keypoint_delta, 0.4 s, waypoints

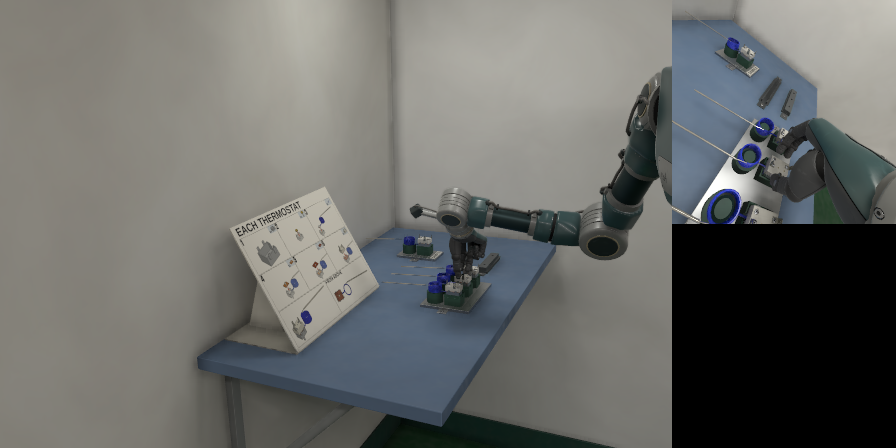R 288 571 1577, -1 100 6, 50 -5 86, 30, tips 14 22 124, 23 66 124, 7 67 124, -10 43 57, -22 41 52. Base. Camera 642, -1 27 96, 100 5 0

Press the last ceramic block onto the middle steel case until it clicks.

R493437478487502478514500524t501489500i500515501m500515501r500497507l501497506 B500500500
